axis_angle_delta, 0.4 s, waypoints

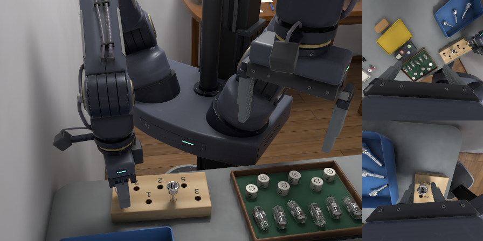R 462 89 63, 0 0 -100, -64 -76 0, 44. L 399 356 296, 0 0 -100, 0 -100 0, 110. Camera 816 463 605, -67 -45 -59, -55 83 0

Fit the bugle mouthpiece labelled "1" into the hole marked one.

right position: -0.7 0.9 3.6; rotation: -0.86 -0.02 -0.51 0.3
left position: 0.0 0.0 0.0; rotation: 0.58 -0.61 0.54 0.1
